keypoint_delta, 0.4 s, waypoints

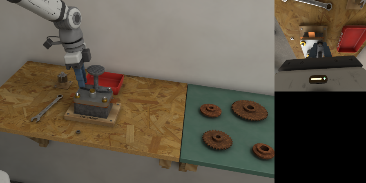R -153 582 973, 19 98 -3, 9 2 100, 20. Camera 685, 3 53 85, 100 -6 0

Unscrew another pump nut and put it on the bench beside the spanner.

R499499500471507519530494482
